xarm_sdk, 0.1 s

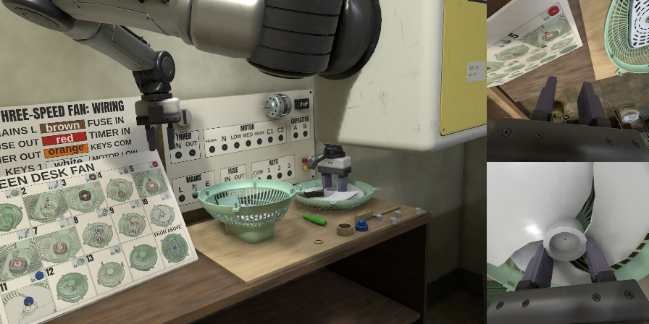R 526 -434 62, 0 0 -100, 100 10 0, 47. L 541 163 292, 0 -1 -100, -56 -83 0, 32. Base. Camera -314 591 431, 77 -60 -20, -62 -78 -6
right.set_servo_cartesian([525.8, -433.9, 62.1, 180.0, 0.0, 95.7])
right.set_gripper_position(429)
left.set_servo_cartesian([540.9, 163.3, 292.5, 179.8, -0.3, -33.9])
left.set_gripper_position(294)
base.move(0.0, 0.0, 0.0)

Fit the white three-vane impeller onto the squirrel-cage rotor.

right.set_servo_cartesian([526.8, -424.9, 99.1, 179.9, 0.0, 95.7])
right.set_gripper_position(375)
left.set_servo_cartesian([540.8, 163.0, 292.5, 179.8, -0.4, -33.9])
